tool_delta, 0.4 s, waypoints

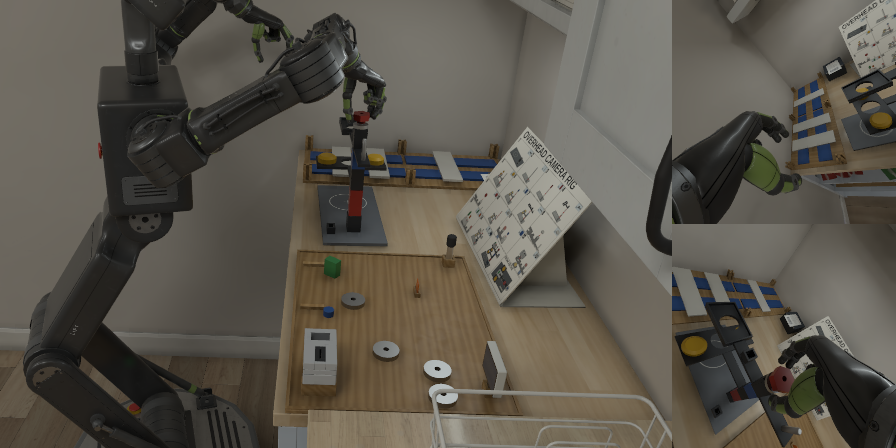R 84 473 1474, 2 100 -4, 81 1 59, 49, tips 14 15 124, 24 79 126, 7 79 125, -10 40 63, -21 40 56. L -146 419 1787, 16 98 7, -92 17 -35, 60, tips 15 -10 124, 24 -84 126, 6 -85 126, -10 -40 66, -21 -39 59. Base. Camera 1667, 3 46 89, 100 -5 0

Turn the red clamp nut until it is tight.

R500502500500500407501t500500500i500501500m500501500r500500502l500499504 L498499501500500500499t500500500i500500500m500499500r500500500l500500499 B500500500
